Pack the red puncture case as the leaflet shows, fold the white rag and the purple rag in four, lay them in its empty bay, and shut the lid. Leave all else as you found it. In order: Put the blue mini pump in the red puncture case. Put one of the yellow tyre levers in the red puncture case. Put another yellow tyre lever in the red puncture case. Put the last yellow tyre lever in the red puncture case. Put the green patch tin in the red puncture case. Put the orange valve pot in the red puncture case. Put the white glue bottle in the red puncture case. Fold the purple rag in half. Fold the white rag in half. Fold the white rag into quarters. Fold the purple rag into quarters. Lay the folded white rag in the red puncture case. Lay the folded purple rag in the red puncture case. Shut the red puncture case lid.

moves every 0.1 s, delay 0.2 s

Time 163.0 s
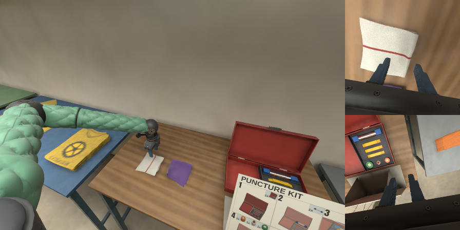C534 R682605311500600500592500461026e692552186 L470675394500600500538500592052e359574354

L504529504500505500500e514510509
L503525502e512507508
L501519501501501500495
L499510500
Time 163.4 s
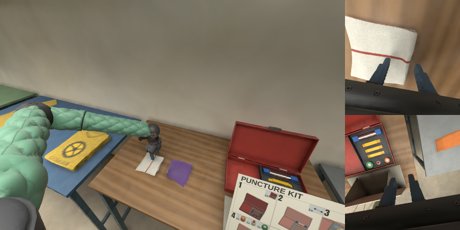C534 R682605311500600500592500461026e692552186 L472686396500600499544501590052e364578357

L499504499500500500487
L499504500
L500504500501499499490
hold
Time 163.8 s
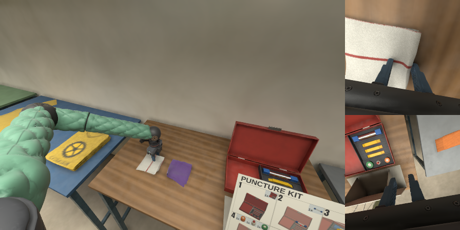C534 R682605311500600500592500461026e692552186 L472690396499600500544501590040e366580359

L499504499501499499490
L499504499500499500490
L499504500500499500490
L499504500501499499490
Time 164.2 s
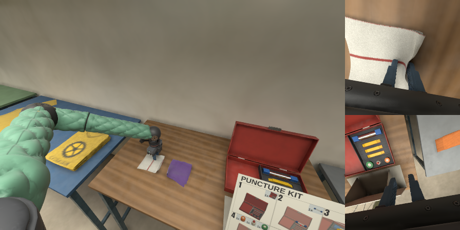C534 R682605311500600500592500461026e692552186 L472690396500600500544500590022e366580359

L498504499501499499493
L499504499500499500493
L498505498
L498505498500499500500
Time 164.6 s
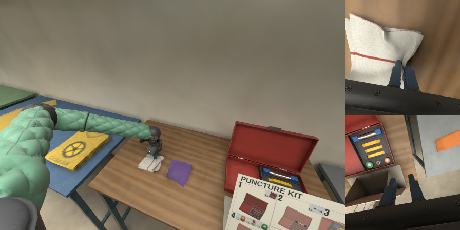C534 R682605311500600500592500461026e692552186 L472689397500600500542500591007e365580358

hold
L498505498500499500500
L498505498500499500500
L498502498500499500500
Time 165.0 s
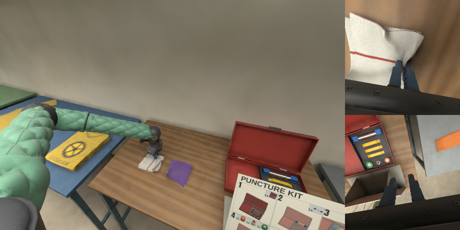C534 R682605311500600500592500461026e692552186 L472689397500600500541500591007e365580358

L498499499
L498499499
hold
hold
hold
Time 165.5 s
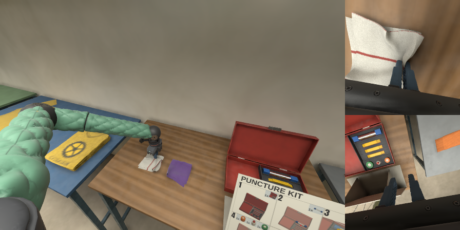C534 R682604311500600500592500461026e692552186 L472689396500600500541500591005e365580358

L497490496
L496478492
L495466488500500500495
L494458486e485482491
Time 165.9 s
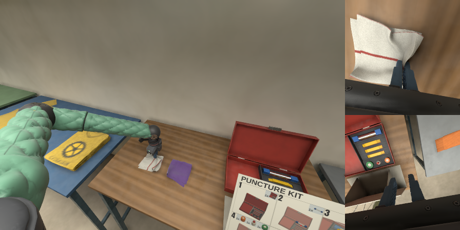C534 R682604311500600500592500461026e692552185 L471685395500600500540500591004e364579357

L494452485e484480490
L498450483e488481492
L510454482
L524460481499499500500
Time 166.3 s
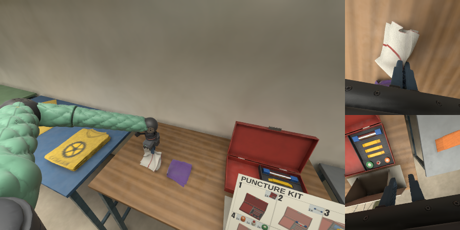C534 R682604311500600500592500461026e692552186 L470667390500600501540499591003e357572353

L536471482
L545477483
L548482483e541495530
L549484483500499500500
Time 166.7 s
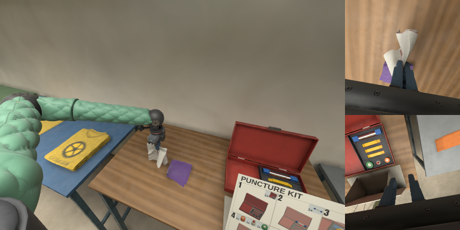C534 R682605311500600500592500461026e692552186 L482651382500600500540500592003e360567356

L548485483
L548486484
L549488484
L550490484e550499523
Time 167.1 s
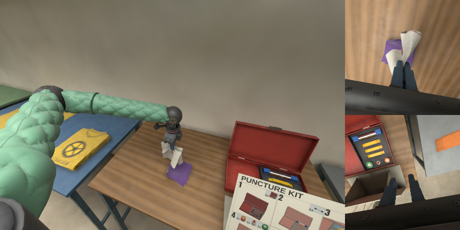C534 R682604311500600500592500461026e692552186 L503643375500600500539500592003e377565368

L551492483500499499500e552499521
L551494483e554499519
L550497483500499500500e556501517
Re500497503 L550498483
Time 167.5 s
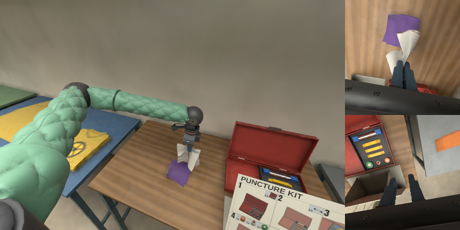C534 R682605311500600500592500461026e692552186 L526640368500600500538500592003e399566378

L550500483
L550501483
L549504483500499499500
L549506484
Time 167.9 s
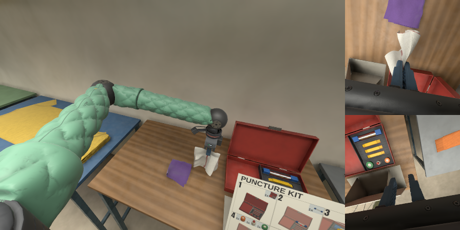C534 R682604311500600500592500461026e692551185 L548639361499600500537500593003e423565384

L549508484e556507500
L550508483e555506498
L550509483501499499500e556508495
L550510483e553511493
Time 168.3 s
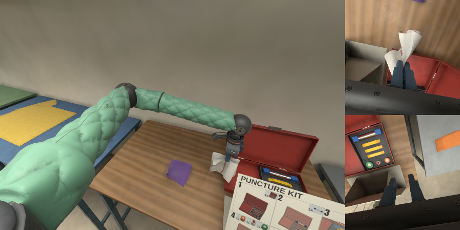C534 R682604311500600500592500461026e692552185 L570642354499600500537501593003e447569386

L548511484e551510491
L543515485
L527525487
L509535492
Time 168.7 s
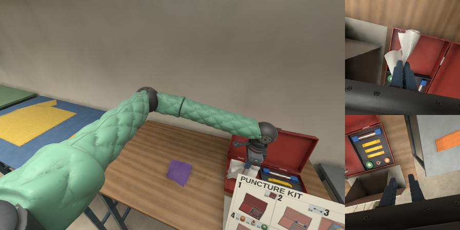C534 R681605311500600500592500461026e691551186 L592646347500600500536500593003e470573383

L499539498
L499537503e505520495
L504530513500499500500e505513496
L508523522
